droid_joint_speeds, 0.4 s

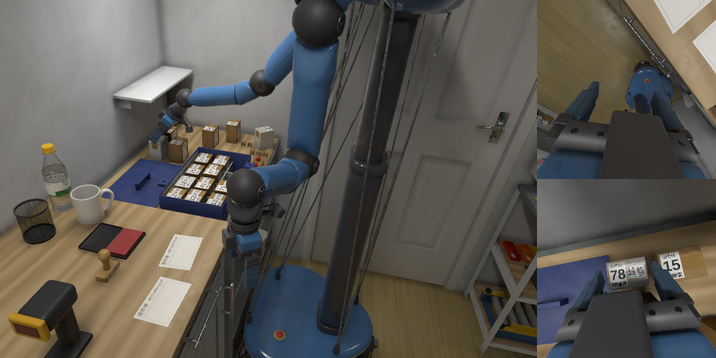R joints -1 29 49 -1 -42 3, 724 -209 919, 59 -1 -81, -2 -100 0, 85. L joints 75 -6 119 0 -113 -40, 160 510 1000, 0 0 -100, 56 -83 0, 94. Torso joints 834. Base. Camera 11 1117 1639, 14 -83 -53, -98 -21 6

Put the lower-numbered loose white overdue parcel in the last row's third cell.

[0.00, 0.15, -0.36, -0.02, 0.20, 0.02, 0.10, 0.01, 0.00, 0.00, 0.00, 0.00, -0.01, 0.00, 0.000, 0.000, 0.000, 0.000]
